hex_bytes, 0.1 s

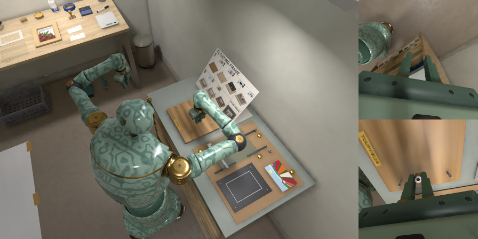R 90 1117 716, -1 100 -2, 90 2 45, 14. L -374 1076 974, 1 100 1, 36 -1 93, 28. Base. Camera 1201, -2 84 55, 100 2 0

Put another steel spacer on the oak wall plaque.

95278C806800800800FFF800800800800800800BFA800800800
